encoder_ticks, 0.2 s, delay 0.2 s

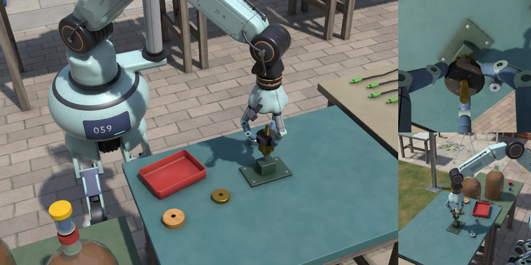R joints -38 37 77 -7 59 -149, 448 362 128, 0 0 -100, -98 -18 0, 48, tips 0 -32 146, 28 16 146, -28 16 146. Torso joints 242. Camera 1332 -69 871, -77 22 -60, 31 95 -5
1614,2466,2929,1971,2717,352,48,0,-32,146,28,16,146,-28,16,146,242

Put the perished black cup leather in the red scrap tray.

1609,2440,2905,1974,2767,350,33,0,-25,144,18,11,143,-18,11,143,242
